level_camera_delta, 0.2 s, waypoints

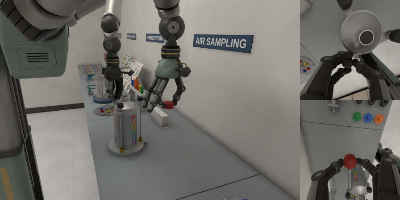R 66 214 614, 1 100 1, -86 1 -51, 28, tips 0 -24 145, 23 87 142, 0 22 146, -23 77 145. L -164 279 872, -1 100 1, -26 1 -97, 20, tips 0 14 143, 23 -1 142, 0 -24 148, -23 -2 141. Base. Camera 527, 1 32 95, 100 -2 0

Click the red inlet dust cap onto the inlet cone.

R500500500500500500485t500525490i500502498m500460478r500500500 L497501498499557500485t500481491i500500500m500529489r500500500 B500500500
